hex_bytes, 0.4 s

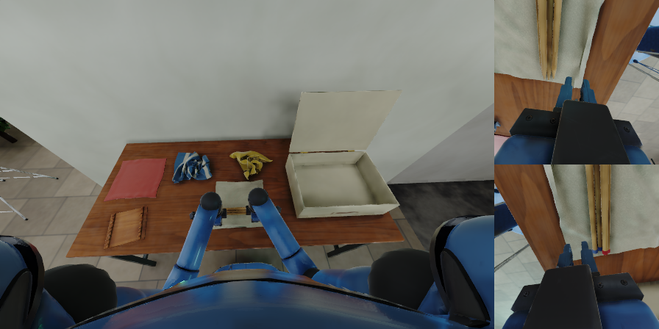R 41 796 271, 0 100 0, -4 0 100, 20. L -135 793 253, -1 100 1, 5 1 -100, 20. Base. Camera 858, 0 80 60, 100 0 0

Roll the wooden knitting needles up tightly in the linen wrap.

74B75D7F7800800800CA189382E8477E3811800CA3800800800
